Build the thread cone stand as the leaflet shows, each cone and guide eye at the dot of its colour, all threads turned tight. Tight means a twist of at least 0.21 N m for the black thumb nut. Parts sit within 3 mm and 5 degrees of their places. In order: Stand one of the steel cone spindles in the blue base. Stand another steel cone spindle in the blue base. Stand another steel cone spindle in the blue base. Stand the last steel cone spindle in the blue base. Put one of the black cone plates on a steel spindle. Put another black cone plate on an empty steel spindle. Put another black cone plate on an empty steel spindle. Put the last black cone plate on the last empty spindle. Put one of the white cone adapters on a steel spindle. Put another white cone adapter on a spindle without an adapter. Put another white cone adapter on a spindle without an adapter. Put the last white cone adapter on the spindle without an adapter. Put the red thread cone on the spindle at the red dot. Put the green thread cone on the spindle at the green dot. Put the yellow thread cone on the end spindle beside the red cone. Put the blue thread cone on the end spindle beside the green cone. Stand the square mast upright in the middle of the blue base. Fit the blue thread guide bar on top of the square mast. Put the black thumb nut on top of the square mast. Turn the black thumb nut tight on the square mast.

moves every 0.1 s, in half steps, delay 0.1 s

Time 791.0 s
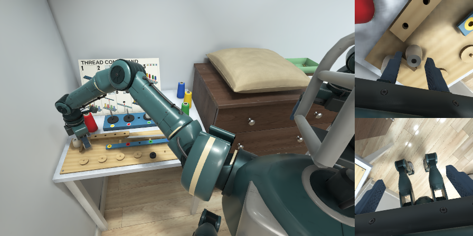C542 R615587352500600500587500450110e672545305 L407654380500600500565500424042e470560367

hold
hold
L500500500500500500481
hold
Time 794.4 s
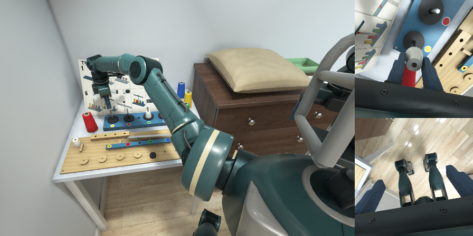C542 R615587352500600500587500450110e672545305 L424632423501600500543499410029e482560378

L502506500498500502500
L502514502
L502518504
L500522502500500502500
L500536500
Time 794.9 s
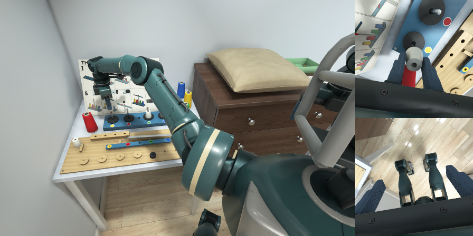C542 R615587353500600500587500450110e672545305 L425634423500600499543499410029e482561379

L500550500
L500558500
L500556500
L500542500
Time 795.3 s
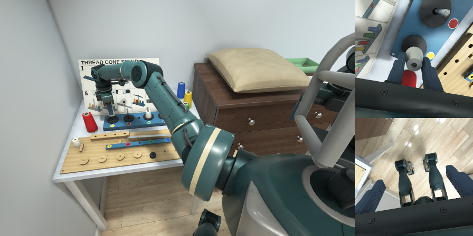C542 R615587353500600500587500450110e672545305 L425643423499600499543499410029e482565380

L500528498
L500512500
L500504500
hold
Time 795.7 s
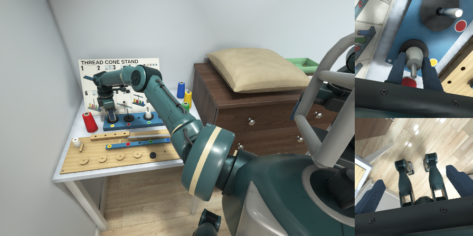C542 R615587352500600500587500450110e672545305 L425650423499600499543499410029e481569381

hold
hold
L500500500500500500513
hold
hold
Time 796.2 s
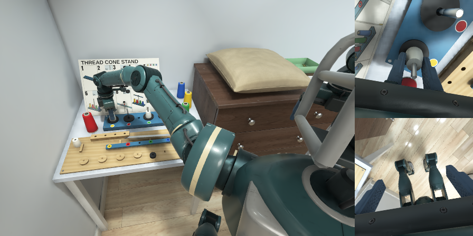C542 R615587352500600500587500450110e672545305 L425650423499600499543499410032e481569380

hold
L500490500
L500470500
L500444500
